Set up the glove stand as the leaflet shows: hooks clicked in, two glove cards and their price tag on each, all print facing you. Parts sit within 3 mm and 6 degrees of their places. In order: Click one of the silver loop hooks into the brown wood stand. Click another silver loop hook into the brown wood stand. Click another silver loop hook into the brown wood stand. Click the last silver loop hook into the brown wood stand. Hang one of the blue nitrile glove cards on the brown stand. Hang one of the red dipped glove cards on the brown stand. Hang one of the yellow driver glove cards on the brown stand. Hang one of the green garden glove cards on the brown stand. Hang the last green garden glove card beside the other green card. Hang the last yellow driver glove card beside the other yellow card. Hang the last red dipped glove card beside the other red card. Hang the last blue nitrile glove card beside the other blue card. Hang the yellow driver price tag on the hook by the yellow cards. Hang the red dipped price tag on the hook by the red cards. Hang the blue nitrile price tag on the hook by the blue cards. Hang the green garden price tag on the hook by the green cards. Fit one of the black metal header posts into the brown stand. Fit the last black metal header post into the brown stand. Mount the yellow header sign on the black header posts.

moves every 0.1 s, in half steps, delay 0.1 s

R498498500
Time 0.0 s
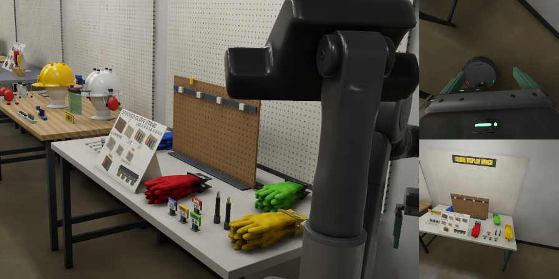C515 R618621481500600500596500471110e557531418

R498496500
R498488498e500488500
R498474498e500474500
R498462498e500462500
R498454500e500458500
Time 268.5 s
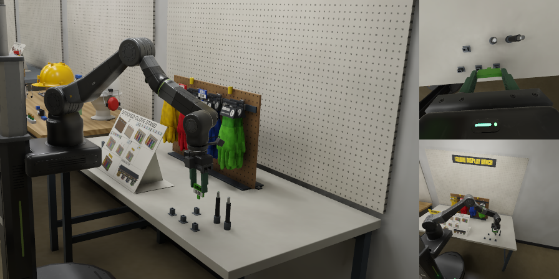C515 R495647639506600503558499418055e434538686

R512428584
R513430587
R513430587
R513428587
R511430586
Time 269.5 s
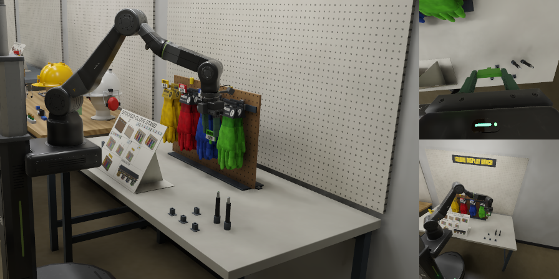C515 R504610684506600503558499418055e424513715

R512428584
R511430586
R513430587
R514430585
R516432586
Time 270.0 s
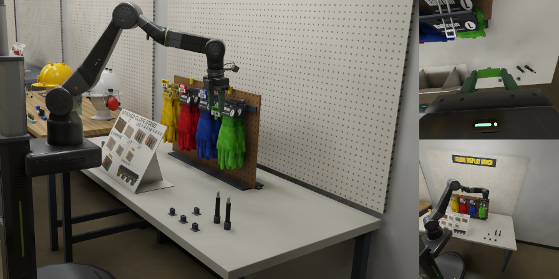C515 R508591707506600503558499418055e419507727

R517438585
R520450580
R521464568
R523486550
R519502532
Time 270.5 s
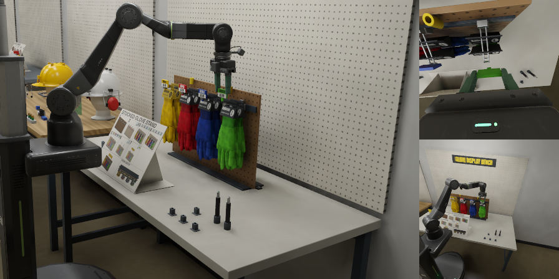C515 R515578727506600503558500418055e419508736

R509504514
R502500504501500498500
hold
R496498499
hold
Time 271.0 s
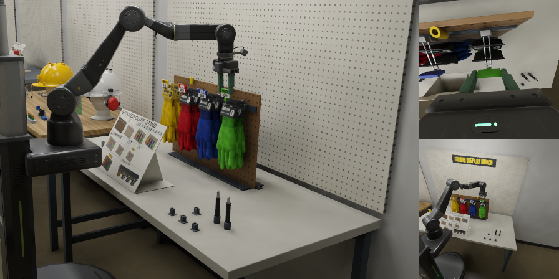C515 R517579730506600504558500418055e422510737

R497502500
R496506502
R496508502
R497508500
R497508500
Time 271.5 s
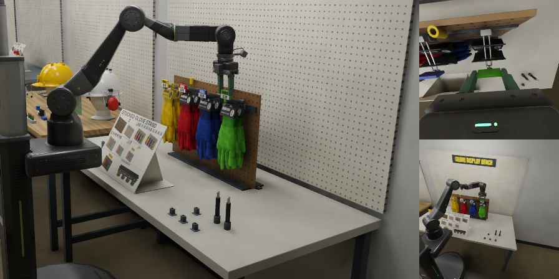C515 R517581730506600504558500418055e422510737

R497508500
R497508500
R497510500
R499512502
R499510502500500500500
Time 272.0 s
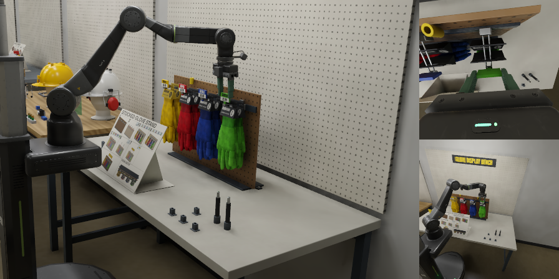C515 R517584730505600504558500418055e423510737

R499508502
R499508502
hold
hold
hold
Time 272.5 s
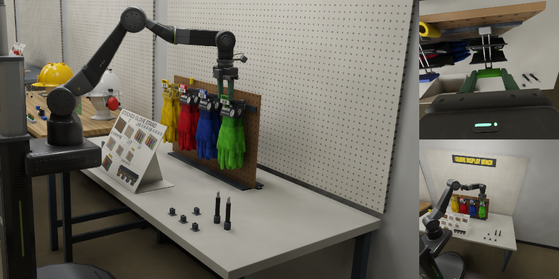C515 R517586730505600504558500418055e423511737

R499500502501500498510
hold
hold
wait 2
R494496501
R491486498
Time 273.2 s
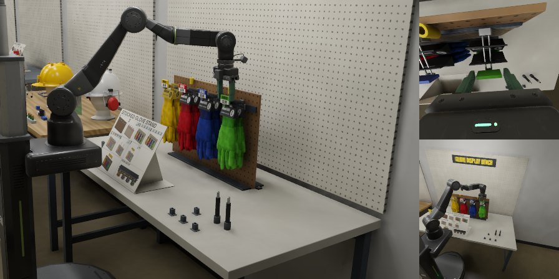C515 R518586730505600504558500418065e423511737

R489470494
R500466503501500498538
R528478523505500494500
R549500539507500490500
R553514542507500490500
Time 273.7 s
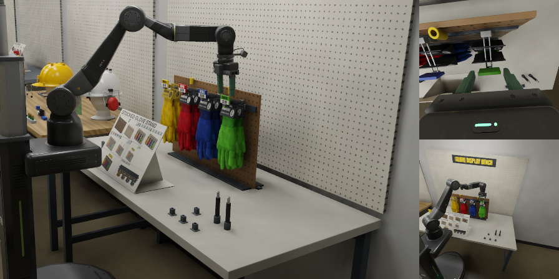C515 R519581731508600506558500418065e423511738

R544520538506500492500
R531516528503500492500
R518508516502500494500
R505502506
hold
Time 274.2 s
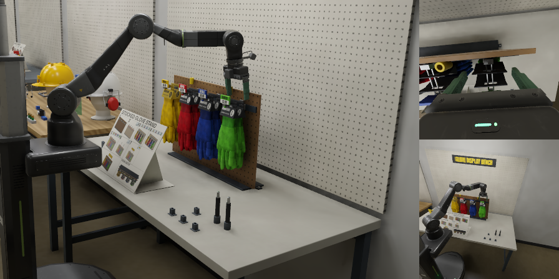C515 R531585739514599510558500418103e430517740

hold
hold
hold
R496496499
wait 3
R481498488500500500461
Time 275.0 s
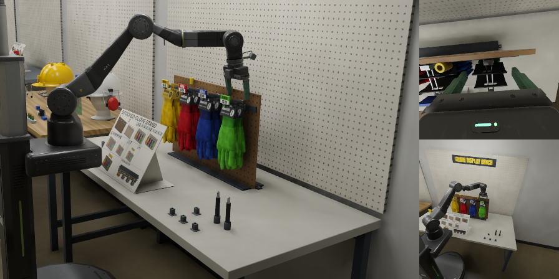C515 R531585739514598510558500418103e430517740

R467498478
R472496481
R488500493
R497512500
R499522502
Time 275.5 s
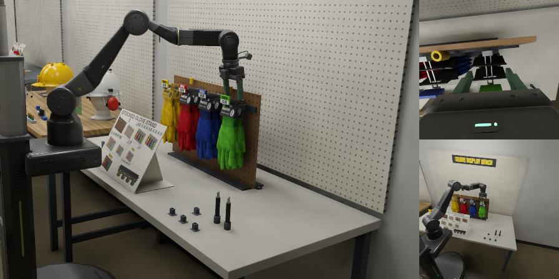C515 R526585736515598510558500418065e426513739

R496526502
R496524502
R499514502
hold
R500498503
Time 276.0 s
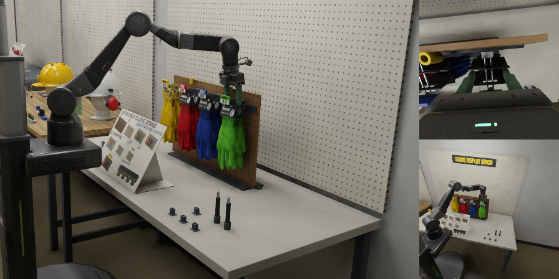C515 R527591737514598510558500418064e427515739

R500496503
R502498504
R500498503
hold
hold
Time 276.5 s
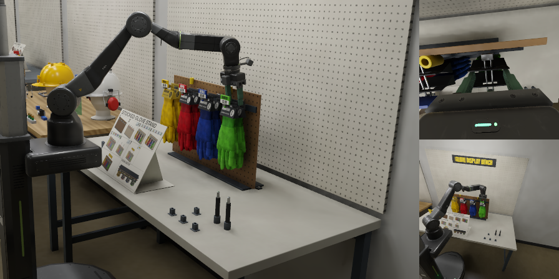C515 R528591737514598510558500418064e428515739

R494496498
R492492497
R492484497
R494476501
R496472502
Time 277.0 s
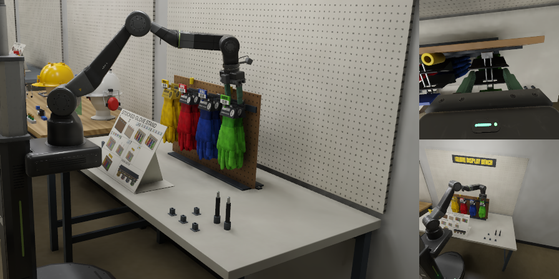C515 R527589737514598510558500418064e427515739

R500474503500500500539
R512482511
R521494518
R516500515
hold
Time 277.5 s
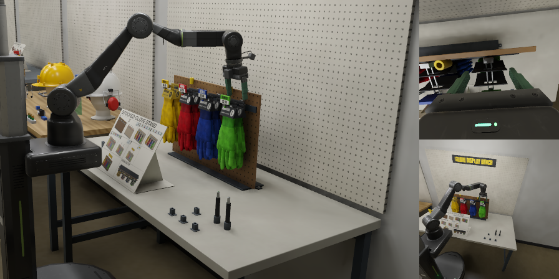C515 R530585739514599510558500418101e429516740

hold
hold
hold
hold
R496476499
R493456490500500500460
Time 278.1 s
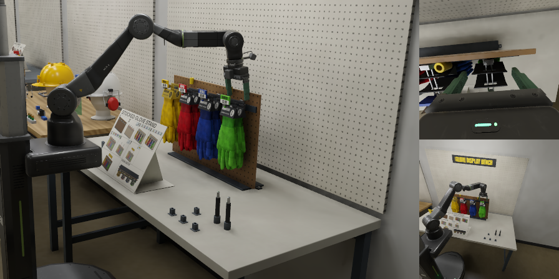C515 R530585739514599510558500418103e430517740

R478450459500500500460
R465462429501500498460
R458478406501500498460
R458498399500500500465
R464518398500500500500
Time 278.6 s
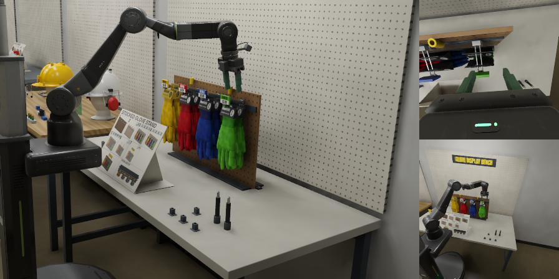C515 R523576723515598511558500418063e424511734

R471534399
R477544400
R482552404
R486560408501500498500
R490564410
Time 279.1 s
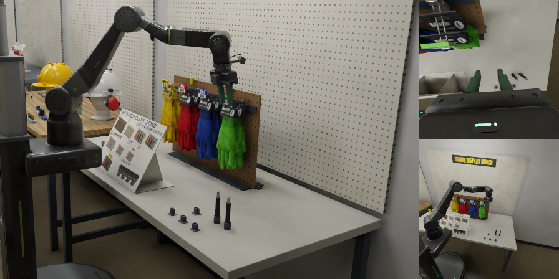C515 R517587697515598511558500418038e422510722

R491566411
R494568414
R496568415
R497570413500500497500
R496570415
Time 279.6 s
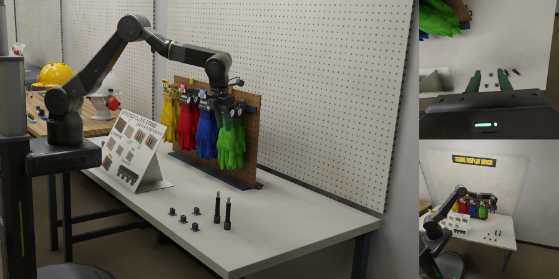C515 R515606673516598512558501419038e427518709

R496572415
R497576420
R498582426
R498588439
R498592449
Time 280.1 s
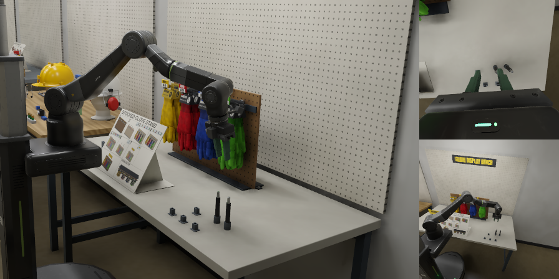C515 R515627652516598512558500419038e434532696

R498590466500500497500
R496580479
R496560492
R497540498
R497518500
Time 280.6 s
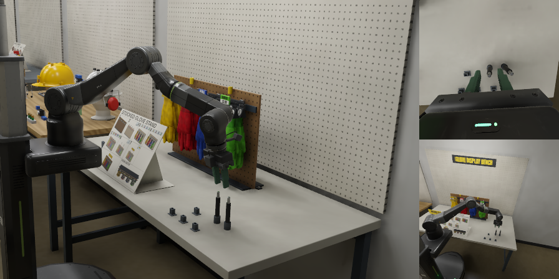C515 R514648645517598512558500419038e439545688

hold
hold
R492512497
R488530493
R485540494
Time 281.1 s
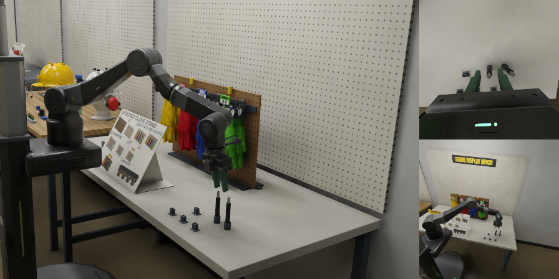C515 R514652644517598512558500419038e440547688

R491542496
R494542498
R497542500
R499536502
R499530502
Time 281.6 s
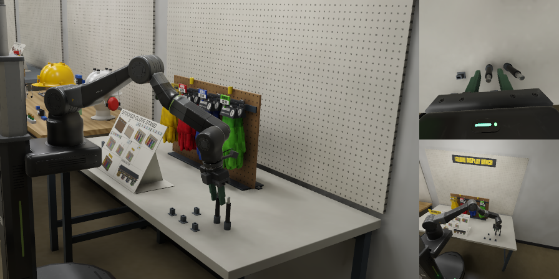C515 R512663643517598512558500419038e442553686

R499514502
R497502500
hold
R497498500500500500462
hold
hold
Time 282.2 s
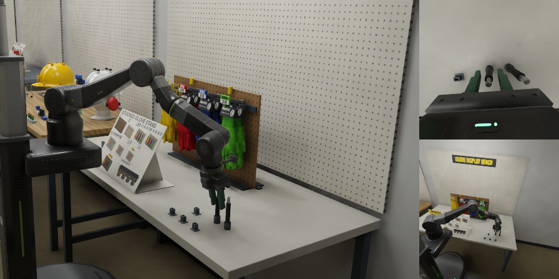C515 R512667643517598512558500419038e443556685

hold
hold
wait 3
R499478502
R498456503
R494430515
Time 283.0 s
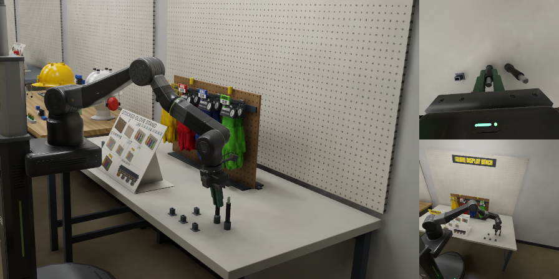C515 R512664643517598512558500419015e443555685

R492414531
R486410552
R481418568
R480424580
R478428583
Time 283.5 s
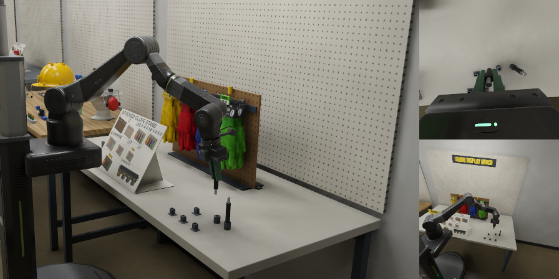C515 R510643656518598512558499419015e437536694

R477432585
R478434586
R477434588
R477432588
R477432588
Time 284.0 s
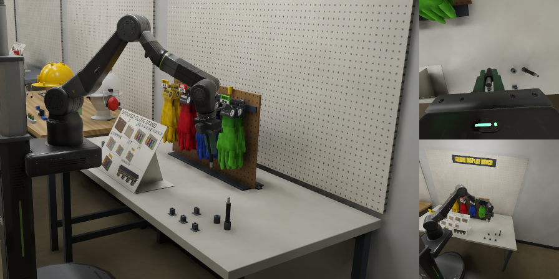C515 R505625679517598512558499419015e427518708

R478434586
R478434586
R478434586
R477434588
R476434586
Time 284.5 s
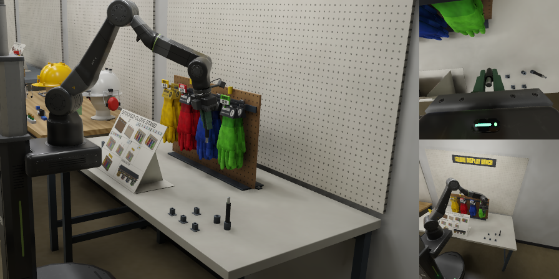C515 R500608702517598512558499419015e415505722

R476432586
R477434588
R478434586
R478434586
R477434588
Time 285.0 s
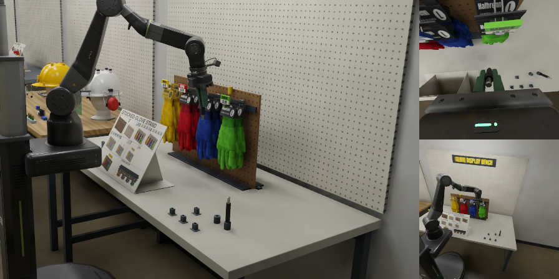C515 R495590725517598511558499419015e402497732

R477434588
R478434586
R478434586
R477436588
R476436589
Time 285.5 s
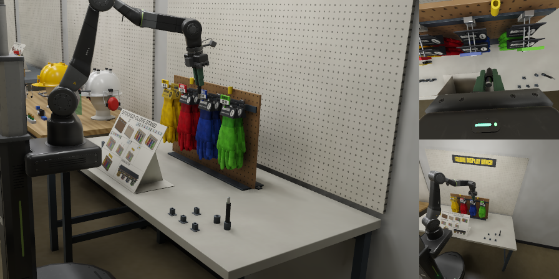C515 R490573749517598512558499419015e391492739

R476440592
R477446595
R476454596
R474458598
R473466600
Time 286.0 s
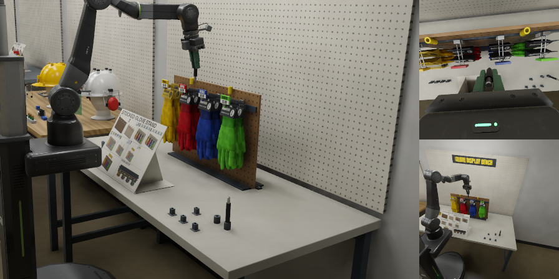C515 R485559774517598511558499419015e385491746

R474476603
R472490604
R474500605
R476506606
R480510604
